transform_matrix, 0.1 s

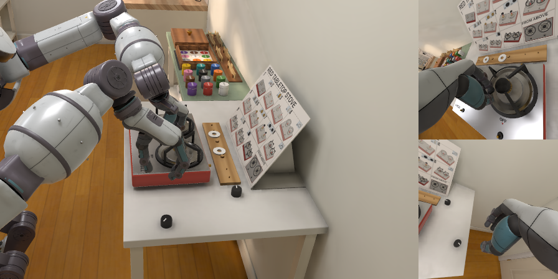R 653 -385 238, 0 0 -100, 94 -35 0, 43, tips 22 26 153, 33 90 154, 9 89 154. L 708 -49 119, -18 7 -98, -74 -67 9, 3, tips 22 -46 153, 35 -69 155, 9 -69 154. Base. Camera 576 -1195 843, 19 82 -53, 98 -18 8
right matrix: 0.354 0.935 -0.001 0.653 0.935 -0.354 -0.003 -0.385 -0.003 0.000 -1.000 0.238; gripper: 0.043; thumb: 0.022 0.026 0.153; index: 0.033 0.090 0.154; middle: 0.009 0.089 0.154
left matrix: 0.651 -0.738 -0.180 0.708 -0.741 -0.669 0.065 -0.049 -0.168 0.091 -0.982 0.119; gripper: 0.003; thumb: 0.022 -0.046 0.153; index: 0.035 -0.069 0.155; middle: 0.009 -0.069 0.154
base: 0.000 0.000 0.000

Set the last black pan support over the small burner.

right matrix: 0.354 0.935 -0.001 0.654 0.935 -0.354 -0.003 -0.385 -0.003 0.000 -1.000 0.238; thumb: 0.021 0.027 0.153
left matrix: 0.651 -0.738 -0.179 0.708 -0.741 -0.669 0.064 -0.049 -0.166 0.091 -0.982 0.119; gripper: 0.007; thumb: 0.022 -0.044 0.153; index: 0.035 -0.072 0.155; middle: 0.009 -0.072 0.154
